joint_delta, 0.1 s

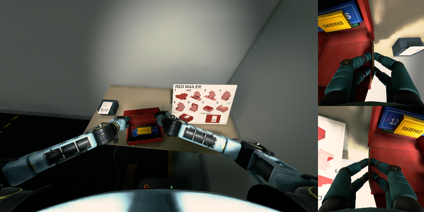R joints 33 27 -70 109 2 -68 -32, 488 -9 164, 69 21 -70, -32 95 -2, 0, tips 19 -9 130, 19 4 130, -19 5 131, -19 -7 131. L joints 15 61 -54 127 3 -58 -22, 460 214 163, 72 -5 -70, 9 100 2, 0, tips 19 9 130, 19 -3 129, -19 -6 130, -19 7 130. Torso joints 838. Base. Head 0 52. Camera 127 1 731, 61 0 -79, 0 -100 0

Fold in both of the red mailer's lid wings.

R457402497454353385639500t500524486i500465472m500464472r500534474 L472379496484366339613500t500477487i500531474m500534474r500465473 B500500500
